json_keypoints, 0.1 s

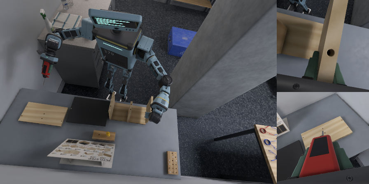R 494 -397 1122, 76 0 -65, 0 -100 0, 42. L 453 504 987, -42 -9 -90, -25 97 1, 18. Base. Camera 901 384 2058, -50 -4 -87, -34 93 15
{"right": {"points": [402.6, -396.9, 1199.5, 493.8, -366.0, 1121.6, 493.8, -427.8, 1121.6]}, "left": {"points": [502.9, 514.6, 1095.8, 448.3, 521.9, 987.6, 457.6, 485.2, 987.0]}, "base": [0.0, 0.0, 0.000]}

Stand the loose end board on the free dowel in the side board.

{"right": {"points": [401.6, -397.2, 1200.6, 493.0, -371.3, 1122.8, 493.0, -423.2, 1122.8]}, "left": {"points": [502.8, 514.4, 1091.6, 449.5, 512.9, 983.6, 454.4, 493.5, 983.3]}}
